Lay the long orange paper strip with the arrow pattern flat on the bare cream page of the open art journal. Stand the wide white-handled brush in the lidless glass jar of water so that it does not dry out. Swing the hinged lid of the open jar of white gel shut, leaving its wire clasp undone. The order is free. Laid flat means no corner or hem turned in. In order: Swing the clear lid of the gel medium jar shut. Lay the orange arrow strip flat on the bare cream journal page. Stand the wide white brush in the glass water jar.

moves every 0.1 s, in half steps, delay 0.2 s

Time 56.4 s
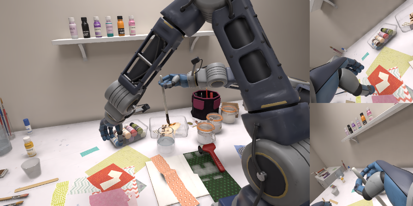C522 R502553426411526463462500592000t514530590i516546591m505538553r492536547e632564425 L461589388501600500569499427050t512492605i518430606m504429606r490429602e534485361

R471528512497502497500
R475540509
R489548502501500496500
R495552497503500497500
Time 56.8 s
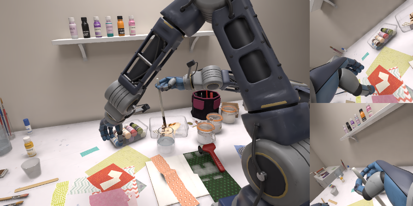C522 R498559428411526463463502593000t514530590i516546591m505538553r492536547e628567425 L461589388501600500569499427050t512492605i518430606m504429606r490429602e534485361

R495552495505500495500
R494552492506500491500
R492552492507500489500
R492550492509500490500
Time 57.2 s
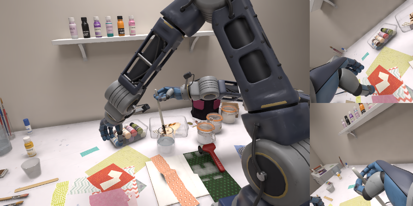C522 R496571427412531464462501593000t514530590i516546591m505538553r492536547e627574424 L461589388501600500569499427050t512492605i518430606m504429606r490429602e534485361

R492546490509500490500
R492540490508500492500
R494534492506500491500
R495530495506502491500
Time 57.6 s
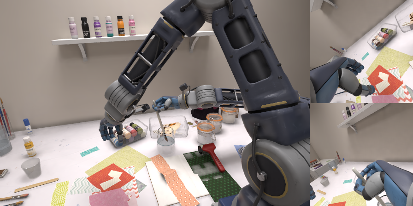C522 R494581425415540466462498593000t514530590i516546591m505538553r492536547e625577424 L461589388501600500569499427050t512492605i518430606m504429606r490429602e534485361

R495528495506500491500
R496524493505500495500
R497516495503500497500
R499512496503500497500
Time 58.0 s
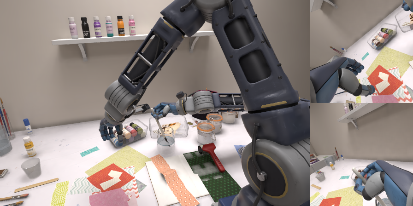C522 R493588425417546468462496593000t514530590i516546591m505538553r492536547e623579423 L461589388501600500569499427050t512492605i518430606m504429606r490429602e534485361

R500510498
R501508496
R500502498
hold
